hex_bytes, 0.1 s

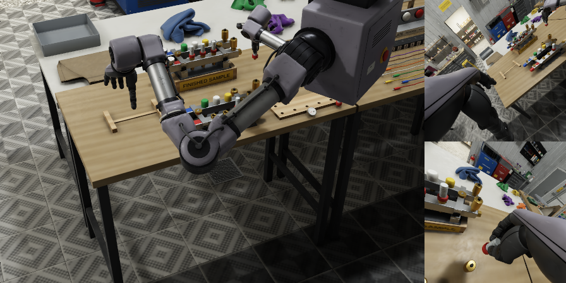R 175 1138 2107, 0 100 -1, 10 1 100, 8, tips 15 36 124, 21 59 125, 5 59 125, -12 43 56, -28 40 51. L -246 877 1354, 0 100 0, 33 0 -94, 96, tips 15 12 123, 26 -105 124, 5 -106 125, -16 -106 122, -40 -102 103. Base. Camera 1335, 0 61 79, 100 1 0

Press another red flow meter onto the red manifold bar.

800800800800800800FFF8008008008008008008008008008008008008008008008008008008008008000008008008008008008008008008008008008008008008006F48DD802
